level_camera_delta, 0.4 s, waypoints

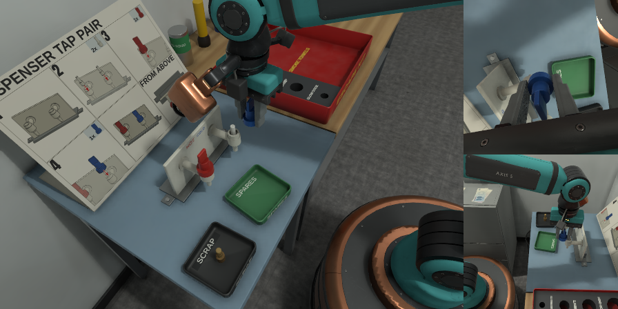R 3 435 441, 1 100 0, 78 0 -63, 32. Camera 577, -6 78 62, 100 8 0

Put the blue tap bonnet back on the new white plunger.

R462503498500502501490
